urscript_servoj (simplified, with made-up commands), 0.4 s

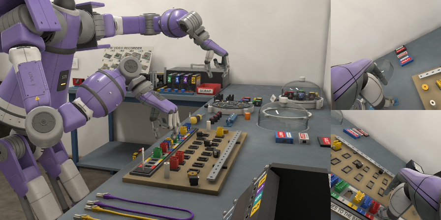R joints 44 23 -42 125 5 -98 48, 445 -72 78, 4 0 -100, 100 -2 4, 20, tips 15 23 124, 15 70 126, 6 45 71, -10 41 65. L joints 118 71 -96 114 60 -70 62, 516 319 219, 0 0 -100, -97 -25 0, 19, tips 15 -23 125, 15 -70 125, 6 -43 74, -10 -40 66. Torso joints 471. Base. Camera 797 -1075 384, -32 92 -21, 94 33 0
right: servoj([0.7661, 0.3977, -0.7322, 2.1857, 0.0791, -1.7177, 0.8372])
right: rq_move(202)
right: set_thumb([0.015, 0.023, 0.124])
right: set_index([0.015, 0.070, 0.126])
right: set_middle([0.006, 0.045, 0.071])
right: set_ring([-0.010, 0.041, 0.065])
left: servoj([2.0623, 1.2471, -1.6688, 1.9826, 1.0516, -1.2304, 1.0874])
left: rq_move(204)
left: set_thumb([0.015, -0.023, 0.125])
left: set_index([0.015, -0.070, 0.125])
left: set_middle([0.006, -0.043, 0.074])
left: set_ring([-0.010, -0.040, 0.066])
set_torso([0.471])
set_base([0.000, 0.000, 0.0000])

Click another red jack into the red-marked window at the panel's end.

right: servoj([0.8200, 0.4983, -0.6193, 2.0409, 0.2308, -1.5360, 0.7437])
right: rq_move(203)
right: set_thumb([0.014, 0.022, 0.124])
right: set_index([0.015, 0.071, 0.125])
right: set_middle([0.006, 0.043, 0.074])
left: servoj([2.0637, 1.2490, -1.6679, 1.9836, 1.0526, -1.2308, 1.0862])
left: set_thumb([0.015, -0.023, 0.124])
left: set_middle([0.006, -0.044, 0.073])
left: set_ring([-0.010, -0.041, 0.065])
